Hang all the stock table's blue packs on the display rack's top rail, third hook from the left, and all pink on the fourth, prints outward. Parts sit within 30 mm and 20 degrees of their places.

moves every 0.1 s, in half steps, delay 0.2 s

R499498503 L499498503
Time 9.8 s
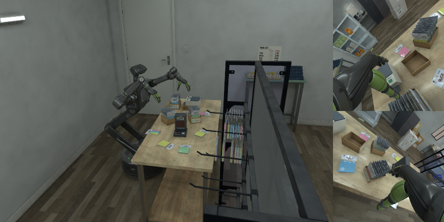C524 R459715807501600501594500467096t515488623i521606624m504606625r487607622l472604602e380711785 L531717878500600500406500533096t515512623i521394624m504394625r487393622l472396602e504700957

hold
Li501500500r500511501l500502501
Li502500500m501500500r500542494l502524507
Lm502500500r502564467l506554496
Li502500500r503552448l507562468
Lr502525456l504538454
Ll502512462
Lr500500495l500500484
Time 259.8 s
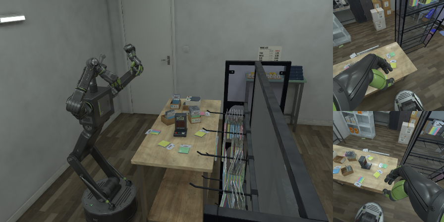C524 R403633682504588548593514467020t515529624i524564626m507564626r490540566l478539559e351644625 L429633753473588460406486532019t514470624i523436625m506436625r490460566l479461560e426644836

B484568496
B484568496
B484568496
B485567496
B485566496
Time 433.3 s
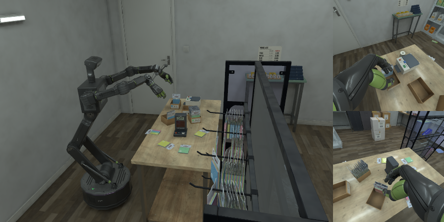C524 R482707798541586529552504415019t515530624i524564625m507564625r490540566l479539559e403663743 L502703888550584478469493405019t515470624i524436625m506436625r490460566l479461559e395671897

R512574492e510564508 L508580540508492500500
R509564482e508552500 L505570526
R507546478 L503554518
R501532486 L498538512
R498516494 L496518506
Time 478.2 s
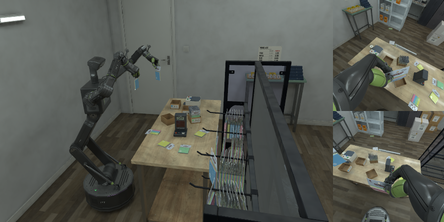C524 R422639754496587550595518476000t515540624i524552625m507552625r490542556l478542551e378645684 L462644841515574435413478455000t515461624i524449626m507450625r490457556l478458551e390653901

R425478480498478494500 L395460456510536499500e484476499
R447484487498482496500e475500483 L393466460512536499500
R472492494e481496491 L390472466512536497500
R490496499 L388476471514536497500
L393484478516532499500
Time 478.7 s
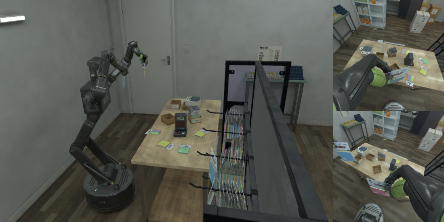C524 R404633750491587548599513494000t515540624i524552625m507552625r490542556l478542551e370645678 L433635830496580440403483483000t515461624i524449626m507450625r490457556l478458551e385647902

L403490484516528499500
R498498500 L421494489512524499500
L441494491508518500500
L468496496506510500500
hold
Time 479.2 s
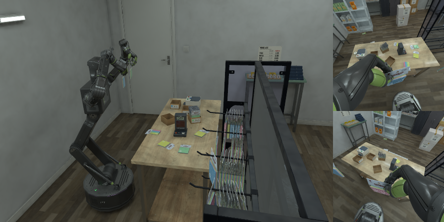C524 R404633750490587548599514494000t515540624i524552625m507552625r490542556l478542551e370645678 L409633826485587453401486505000t515461624i524449626m507450625r490457556l478458551e382644901

hold
hold
hold
hold
L496498500
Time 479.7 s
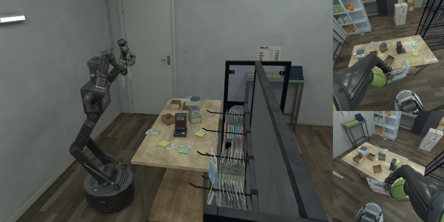C524 R404633750490587548599514494000t515540624i524552625m507552625r490542556l478542551e370645678 L408633826484588455401486506000t515461624i524449626m507450625r490457556l478458551e382643901

R496498502 L496498502
R496498502
hold
hold
B500499500
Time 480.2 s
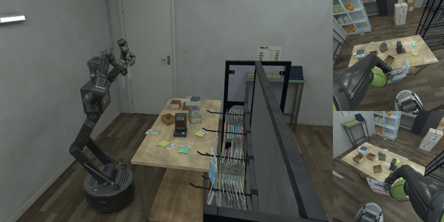C524 R404633750490587548599514494000t515540624i524552625m507552625r490542556l478542551e370644678 L408633826484588455401486506000t515461624i524449626m507450625r490457556l478458551e382643901

B501495500
B502489499
L498498494 B502483499
L497498490500500500500 B503477498
B504471498
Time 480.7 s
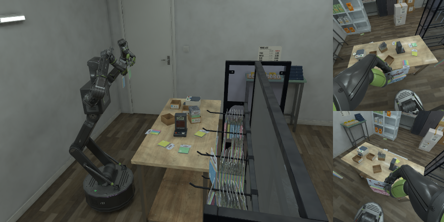C524 R404633747490588547599514494000t515540624i524552625m507552625r490542556l478542551e371644674 L409633823484587454401486506000t515461624i524449626m507450625r490457556l478458551e383643897

B505465498
B505460498
B506456497
B506452497
Rt502510497r500501499 B507448496
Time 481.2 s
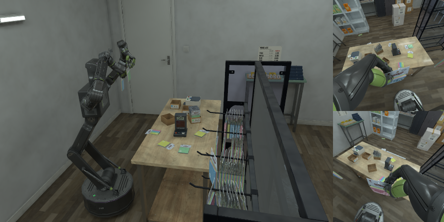C524 R405633726491587548599514493000t515540624i524552625m507552625r490542556l478542551e371645654 L410633802484587454401486507000t515461624i524449626m507450625r490457556l478458551e385643877

B507444496
B508440496
B508438496
B508437496
B509436496
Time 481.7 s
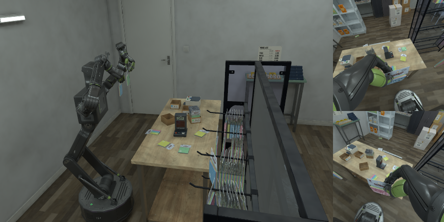C524 R406633693492587548599514492000t516540624i524552625m507552625r490543556l478542551e371644622 L412633769483587455401486509000t515461624i524449626m507450625r490457556l478458551e389643845

B509435496
B508435496
B508436496
B509436495
B508438496
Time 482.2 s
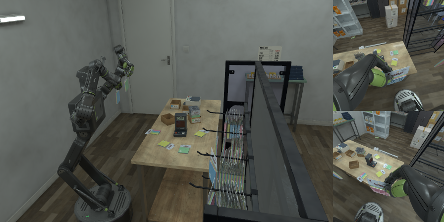C524 R407633657492587548599514490000t516540624i524552625m507552625r490543556l478542551e371644586 L414633732482587455402486510000t515461624i524449626m507450625r490457556l478458551e392643809

B508440496
B508443496
B507446496
B506450497
B506455497
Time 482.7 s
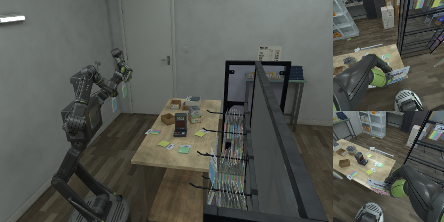C524 R407633622493587548598514489000t516540624i524552625m507552625r490543556l478542551e370644553 L416633698482588455402486512000t515461624i524449626m507450625r490457556l478458551e394643775

Lt501489496i499503498 B506459497
B505464498
B504469498
B503474498
L497498504 B503480499
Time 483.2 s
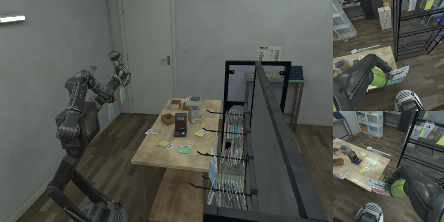C524 R407633600494587548598514488000t516540624i524552625m507552625r490543556l478542551e369644531 L416633676481588456402486513000t515461624i524448625m507450625r490457556l478458551e395643753

B502487500
B501493500
B501497499
B502496499
B505492499
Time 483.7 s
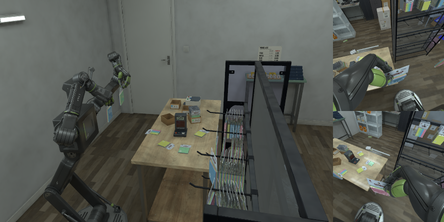C524 R407633594494587548598514487000t516540624i524552625m507552625r490543556l478542551e369644525 L416633669481588455402486513000t515461624i524448625m507450625r490457556l478458551e396644747

B509486499
B513480499
B516476498
B519472498
B521467498
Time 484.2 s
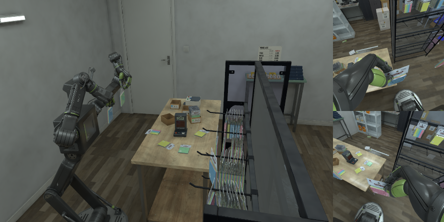C524 R410633585494587548598514487000t516540624i524552625m507552625r490543556l478542551e372645515 L420633660481587455402486513000t515461624i524448625m507450625r490457556l478458551e401643737

B524463497
B527459496
B529456496
B531452497
B533449496
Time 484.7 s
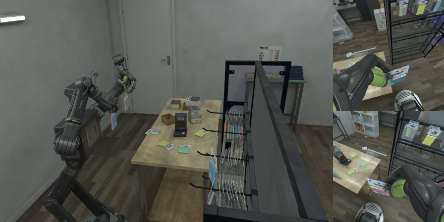C524 R419633565495588548598514486000t516540624i524552625m507552625r490543556l478542551e380644498 L430633640481587455402486514000t515461624i524448625m507450625r490457556l478458551e410643720

B535446496
B536444495
B538442495
B539441495
B539439495
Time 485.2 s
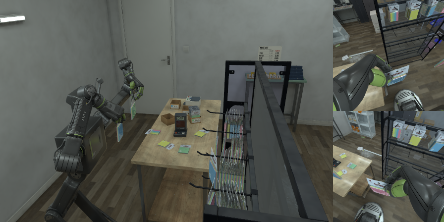C524 R435633528495587548598514484000t516540624i524552625m507552625r490543556l478542551e394644460 L447633604480587456402486516000t515461624i524448625m507450625r490457556l478458551e429643681

B540438495
B540438495
B540438495
B540439496
B539440496
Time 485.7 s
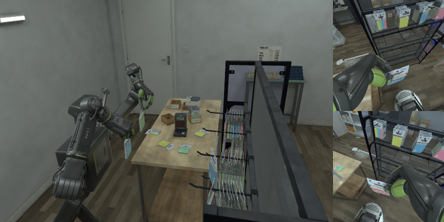C524 R448633494496587548597514483000t516540624i524552625m507552625r490543556l478542551e405644430 L461633569479587456403486518000t515461624i524448625m507450625r490457556l478458551e443643651

B539440495
B538442495
R496498501 B536444495
B534447496
B533450496
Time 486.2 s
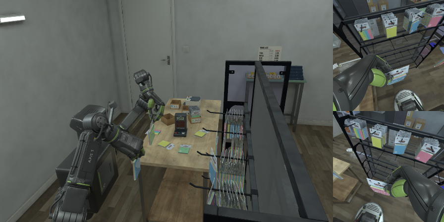C524 R463633453497587549597514481000t516540624i524552625m507552625r490543556l478542551e420644387 L478633528478588457403485520000t515461624i524448625m507450625r490457556l478458551e463643607

B532452496
B529456496
B526460497
B523464497
B521468498
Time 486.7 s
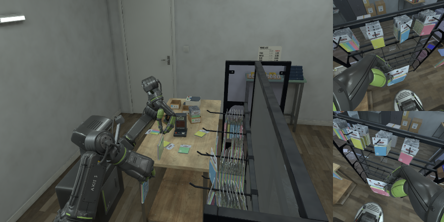C524 R474634424498587549597514479000t516540624i524552625m507552625r490543556l478542551e430644359 L490633498478588457403485521000t515461624i524448625m507450625r490457556l478458551e475643578

B518472498
B515476498
Li499503499 B512482498
B509487499
B506491500
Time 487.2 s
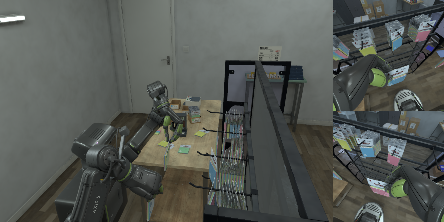C524 R479634408498587549597514479000t516540624i524552625m507552625r490543556l478542551e435644343 L495633482477588458403486522000t515461624i524448625m507450625r490457556l478458551e482643562

hold
hold
hold
hold
hold
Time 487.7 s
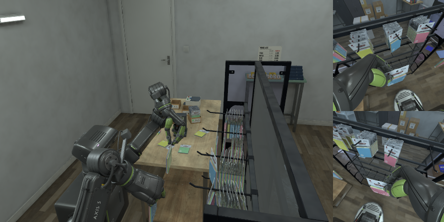C524 R480633406498587548597514479000t516540624i524552625m507552625r490543556l478542551e436644340 L496633480477587457403486522000t515461624i524448625m507450625r490457556l478458551e483643559

R515494495 L515492482
R532486495500502500500 L528486467
R548478495 L541478454500502500500
R558474495500502500500 L551474446
R561472497500504500500 L557472442500502498500
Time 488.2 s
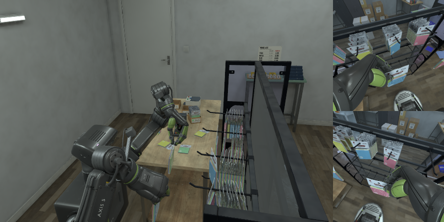C524 R486631405498587548596514478000t516540624i524552625m507552625r490543556l478542551e439643343 L502630474477587458404485523000t515461624i524448625m507450625r490457556l478458551e486641553

R559472497500504498500 L553472443498502498500
R546476496 L543476452498502498500
R534482497500502498500 L529482465
R516490500 L513488483
L501494496
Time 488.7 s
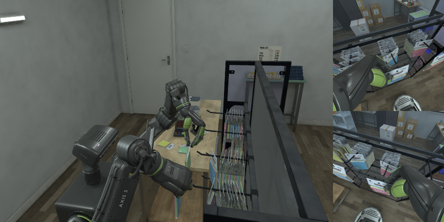C524 R501625404499588548596514476000t516540624i524552625m507552625r490543556l478542551e446639350 L516624460476587458404486525000t515461624i524448625m507450625r490457556l478458551e491635538

R497496503
hold
hold
hold
R500498500 L500498502
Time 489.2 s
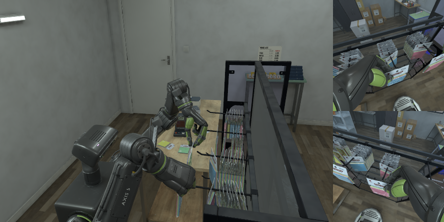C524 R502624404500588548596514476000t516540624i524552625m507552625r490543556l478542551e447638350 L516624460477587457404486524000t515461624i524448625m507450625r490457556l478458551e491635537

R500498500
hold
hold
Lt500489496m498507496
hold
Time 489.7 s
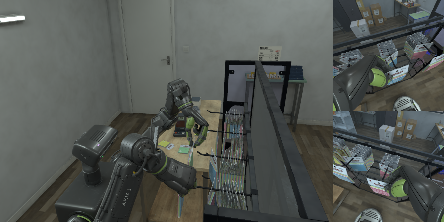C524 R502624404500588548596514476000t516540624i524552625m507552625r490543556l478542551e447639350 L517624460477587457404486524000t515461624i524448625m507450625r490457556l478458551e491635537

hold
Li499504499m500505497
hold
R500500500 L500500498
R508508498 L505508493500502500500
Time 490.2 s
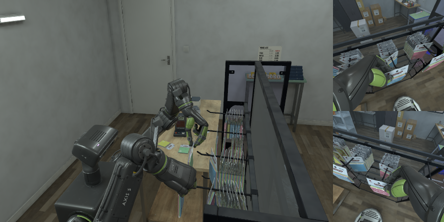C524 R502624404500588548596514476000t516540624i524552625m507552625r490543556l478542551e447639350 L517624460477587457404486524000t515461624i524448626m507450625r490457556l478458551e491635537

R515514495 L512512489
R519514494500502502500 L514512491
R517512494 L515512493e502502500
R514510497 L512510497
R511510495 L510508500
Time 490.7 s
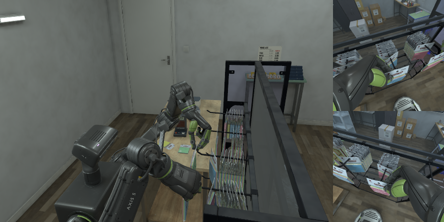C524 R507628402499587549596515475000t516540624i524552625m507552625r490543556l478542551e448641350 L520627457476587458404486525000t515461624i524448626m507450625r490457556l478458551e493636536

R511510495 L514510499
R513510495 L514510499i499502499m499507497
L506506499
R500500500
hold
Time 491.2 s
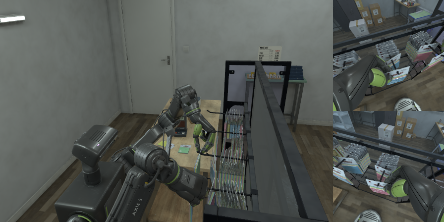C524 R510631401499587548596515475000t515540624i524551625m507553625r490543556l478542551e449642349 L524630457476587458404486525000t515461624i524448625m507449625r490457556l478458551e494638536

L495496503
hold
hold
hold
hold
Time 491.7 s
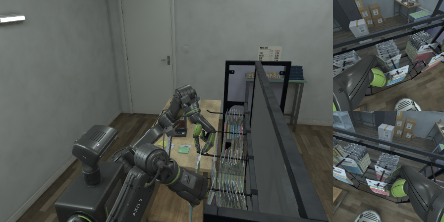C524 R510631401500587548596514475000t515540624i524551625m507553625r490543556l478542551e449643349 L523630457476587458404486525000t515461624i524448626m507450625r490457556l478458551e494638536

hold
hold
R502500500500502498500e495498497 L502500500500498498500
R507502496499506496500 L508504500499494496500
R511502495498516492500 L512504499498482492500
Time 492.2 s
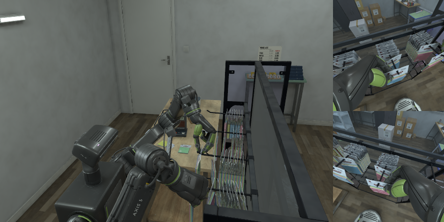C524 R511631401500588548596514474000t515540624i524551625m507553625r490543556l478542551e449642349 L524630457477587457404487525000t515461624i524448626m507450625r490457556l478458551e494638536

R514500497497526488500 L516500497500472490500
R516498497495528487500 L517498494499470488500
R520498496495526489500 L519498494499474488500
R524498497496516493500 L523500493500484492500
R525500494 L523500493
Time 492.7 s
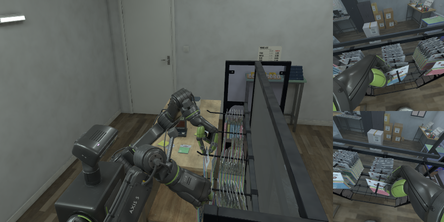C524 R516631399518588544589504455000t515540624i524551625m507553625r490543556l478542551e448641349 L530631455494588454400495503000t515461624i524448626m507450625r490457556l478458551e493636536

R516500497 L516502497
L506500499
R496496501t501511496i499496498
L494496501
hold
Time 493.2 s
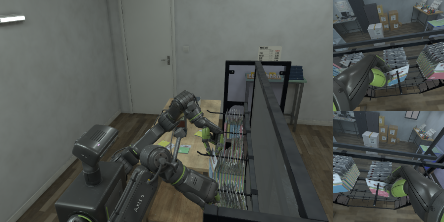C524 R520632398520588543588503453000t515540624i524551625m507553625r490543556l478542551e449641350 L534631454496589454400496501000t515461624i524448625m507450625r490457556l478458551e493636534

Li499505498
hold
L496498501
hold
hold
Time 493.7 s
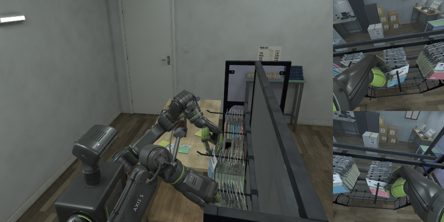C524 R520632398520588543588503453000t515540624i524552625m507553625r490543556l478542551e449641350 L533631454497589454400497501000t515461624i524448625m507450625r490457556l478458551e493636535

hold
hold
R494498501t500507498i499497499m499497498 L494498501t500493498i499502499m499504498
R490498502t500502500i500499500m500499500 L490498502t500498500i500501500m500501500
R488498503t500498500i500502500m500501500 L488496503t500502500i500499500m500498500
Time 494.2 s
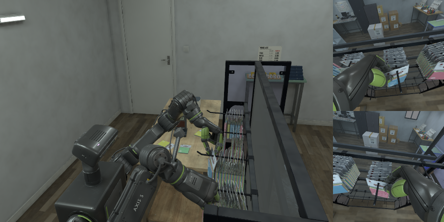C524 R520632398520588543588503453000t515540624i524552625m506553625r490543556l478542551e449641349 L533631454497589454400497501000t515461624i524448625m507450625r490457556l478458551e493636535

R488496503t500496500i500503500m500504500 L489496505t500503500i500497500m500496500
R489488494t500493500i500508500m500508500r500500501l500500501 L494488510t500506500i500492500m500491500r500501501l500500501
R489480486t500481500i500518500m500519500r500498504l501498503 L496480517t500520500i500479500m500478500r500502504l500501503
R479474480500496502500t500477500i501524500m500523500r500499503l500499503 L488474529498504502500t500524500i500476500m500474500r500501503l501503504
R469470478501494504500i499519500m500518500r500498506l501498505 L480470537499508504500t500518500i499481500r500501506l501502505
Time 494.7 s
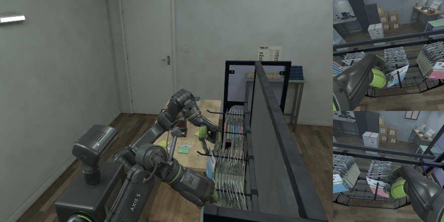C524 R518630397520588543588503453015t515532625i524561625m506562625r490542557l478541552e448641349 L532629456497589454400497501015t515469624i524439626m507439626r490458557l478459552e492636536

R473470488500496502500r500499505 L480470529l500501503
R484474500500496500500r500500504l500500503 L484474512502504500500r500500502l500500502
R491480506495490497500i500501500m500501500r500500502l500500502 L489480498505510493500r500500502l500500502
R494484510488482492500r500500502l500500502 L492486493508518488500r500500502
R496488511481472490500 L492490492510528481500
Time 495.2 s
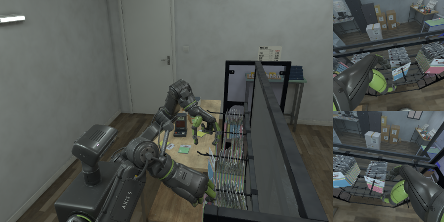C524 R512623395517589543591503458051t515513624i524580625m507580625r490541564l478540558e446638350 L528622462494589455400497508052t515487624i523420626m507419625r490459563l478461557e490634537

R497492513477466487500r500500502e498500500 L492492492511534477500r500500502l501500502e500502500
R495496515474464485500 L492496492513538477500e500502502
R493496516474462485500 L490496492515538476500r500501501
R497496513476462485500 L492496490515538476500r500501501
R499498513476462485500 L493498489515540474500
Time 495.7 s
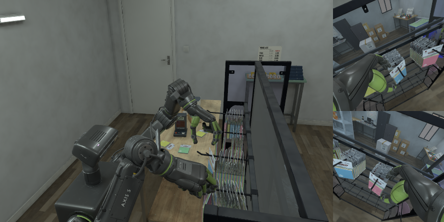C524 R512622397516594529598486489052t515513624i524580625m507580625r490540566l478539559e446638350 L526621459500594467409513538052t515487624i523420626m507419625r490459566l479461559e491634536

R497498513474462485500 L493500489513540475500
R497498515474462485500 L490500490513538477500
R496498517474462485500 L490498490515538476500
R493498516477462487500 L490498492515538476500
R495498513477462487500 L490498492513538477500
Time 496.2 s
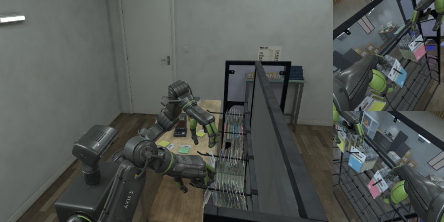C524 R512622400522597513592475529052t515513624i524580625m507580625r490541566l478539559e449640350 L525621457513597479433524570052t515487624i523420626m507419625r490460566l479461560e493636535

R497498513476462485500 L492498490513538477500
R495498513474462485500 L492498490515538476500
R495500513474462485500 L490498492515538476500
R495500513474462485500e507500505 L490500492513540475500e505504493
R495500513474462485500 L492500493513540475500
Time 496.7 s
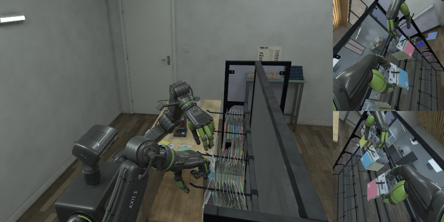C524 R512622403533595500572475565052t515513624i524580625m507580625r490541566l478539559e452642351 L524621454528595485468524592052t515487624i523420626m507419625r490460566l479461560e495638532

R494498511476462485500 L491500496515538476500
R494500511477462487500 L490500494515538476500
R496502509475464487500 L492502493515538476500
R496504509474464485500 L492502493515538476500
R495502507474462485500 L493504497515538476500
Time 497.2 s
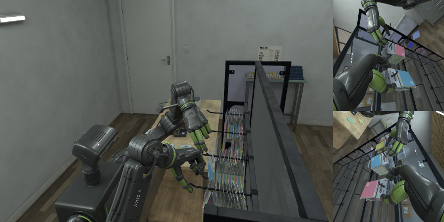C524 R512622406546588493541486590052t515513624i524580625m507580625r490541566l478539559e454642353 L523622452544588484508514599052t515487624i523420626m507419625r490460566l479461560e497639529

R493506508477464487500 L493508497513536477500
R496522511484476491500 L495522495509524484500
R502538510493488495500 L498538492505512493500
R511542504 L508542492e513526511
R520538498 L519538492e510522510
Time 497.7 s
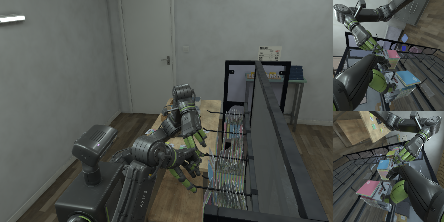C524 R512627408557582492515500599052t515513624i524580625m507580625r490541566l478539559e457646353 L523627450554582480535500594052t515487624i523420626m507419625r490460566l479461560e500643528

R531522493 L529522493
R537508492 L537508492
R529500493e506496509 L529500493
R517500494 L518498496
R507496496 L508498498
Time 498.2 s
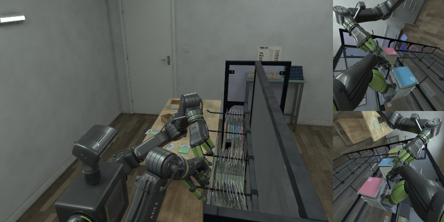C524 R520633406557582492514499599052t515513624i524580625m507580625r490541566l478539559e459649353 L531632447554582480535500594052t515487624i523420626m507419625r490460566l479461560e502646527

R506498499 L506498499
hold
hold
Lm499500500
hold
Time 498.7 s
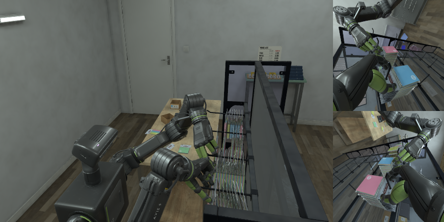C524 R522633405557582492514499599052t515513624i524580625m507580625r490541566l478539559e459649353 L533632447554582480535500594052t515487624i523420626m507419625r490460566l479461560e502646526

hold
R485494505498500500500 L485494505
R470490511 L470490511
R450478515 L450480515
R436468518 L434468519
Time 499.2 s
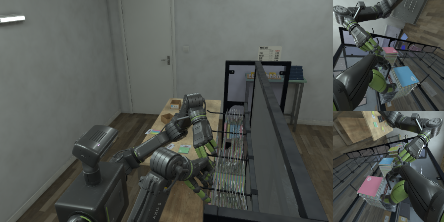C524 R520632406557582492515500599052t515513624i524580625m507580625r490541566l478539559e459648353 L531632448554582480535500594052t515487624i523420626m506419625r490460566l479461560e501646527

R424452519 L425452521e478468511
R418446518 L422446526e474462510
R411456514 L418456535e476470520
R405472505 L416472545e478482531
R402490493 L418488555e481494543
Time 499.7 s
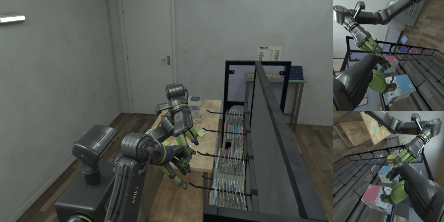C524 R500621410557582491515500599052t515513624i524580625m507580625r490541566l478539559e453641353 L511621454554581480535500594052t515487624i523420626m506419625r490460566l479461560e496638531

R403500487 L423500560e482502547
R417504488 L436504551
R439502491 L449502540
R469500497 L472500523
R490500500
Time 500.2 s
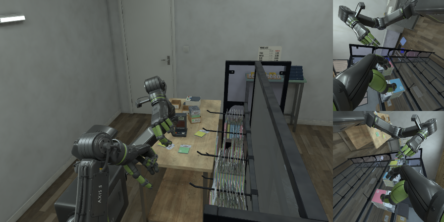C524 R477621407557581491515500599052t515513624i524580625m507580625r490541566l478539559e444641347 L492620468554581480535500594052t515487624i523420626m506419625r490460566l479461560e491638542

hold
hold
hold
hold
hold
